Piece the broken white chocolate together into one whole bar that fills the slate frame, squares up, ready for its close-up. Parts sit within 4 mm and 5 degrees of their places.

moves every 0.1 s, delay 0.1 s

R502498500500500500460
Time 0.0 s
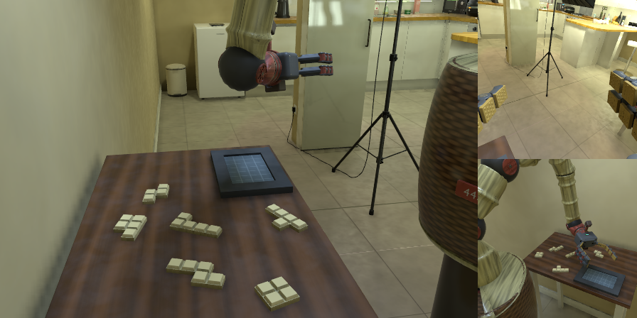C523 R535544489548517586587481455132e535432427

R501499498499501502460
R499499496497502506460
R496499492493504512500
R493499488489507519460
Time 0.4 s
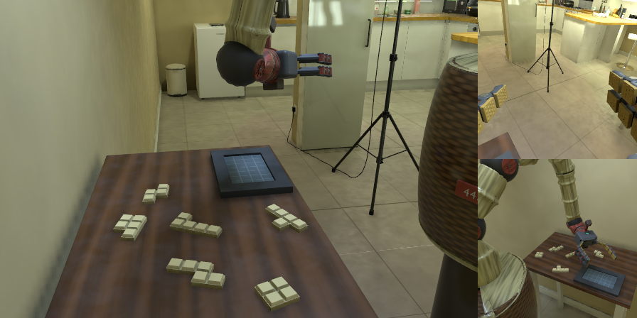C523 R534544487549526583587487453125e537428426

R491499484487510525460
R489499481485513528460
R487500479484514529460
R485500478485515529460
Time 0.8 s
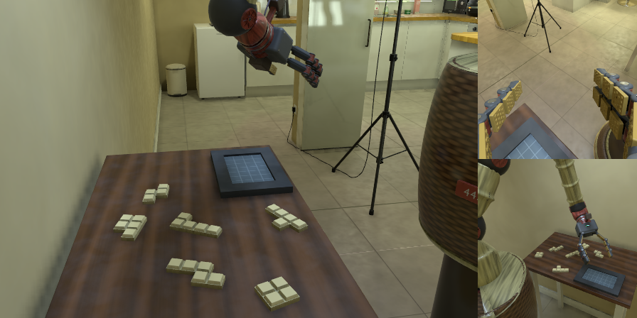C523 R529544480544561566578509439090e549411428

R484499477485516528460
R484499476485517527460
R482499475486518527464
R481499473486520527500
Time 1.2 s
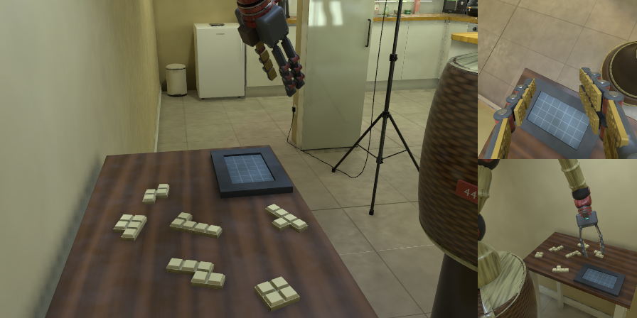C523 R521545469527587541553522418053e562399430

R480498471486521526500
R479498469487522525500
R475499465487523524500
R472499460487524523500
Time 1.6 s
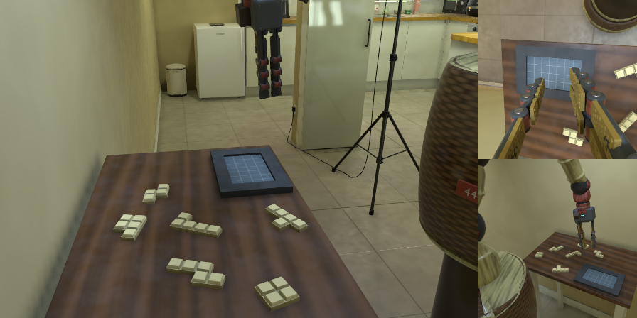C523 R511545455501598519515518403036e571392430

R469498456487523521500
R468498453488522518500
R467498453489519514500
R467499452490514511500
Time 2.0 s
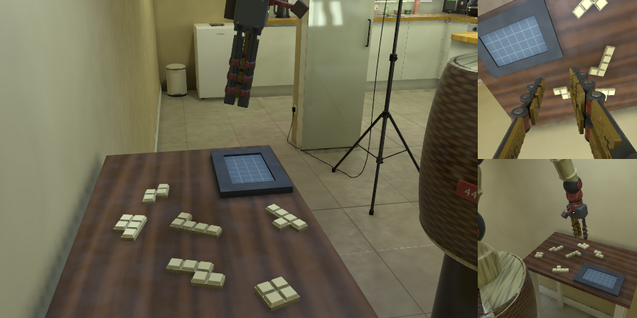C523 R496545436479598506480501402036e572392425

R466499452493510504500
R468500451495506496500
R473500458496503489500
R481500469497502485500
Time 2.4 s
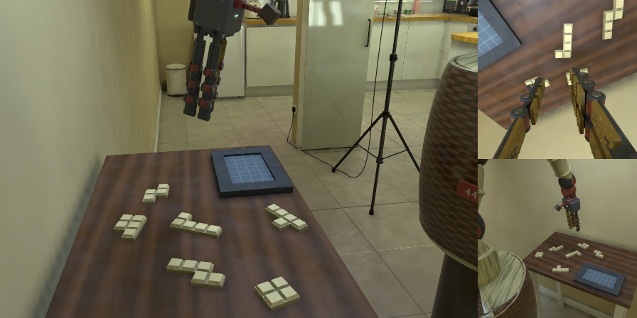C523 R482545416483599501469496405036e563397416

R489499481498502486500
R497498490499501490500
R501498496499500494500
hold
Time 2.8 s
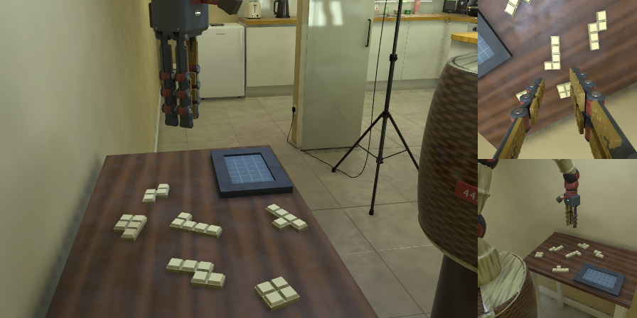C523 R479545410500600500467500406036e555402414

R502498499500500500500
hold
hold
R501501500
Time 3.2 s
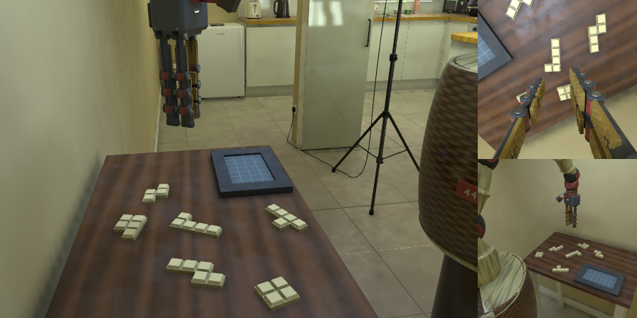C523 R479545410500600500467500406036e555403414

R501505500e495508499
R502510500e496515499
R502516500e496520499
R502521500e494523499
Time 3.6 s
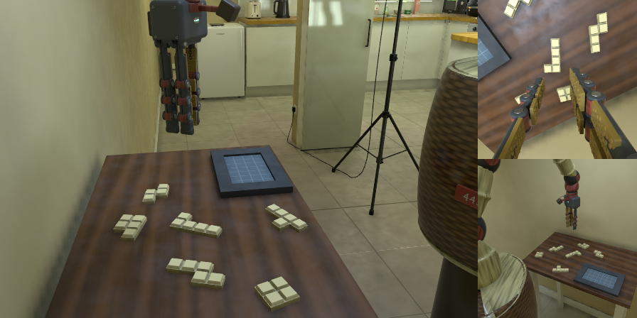C523 R479550410500600500467500406036e554407414

R502519499e494521499
R502514499e496518499
R501510500e498516499
R502511500e497518500
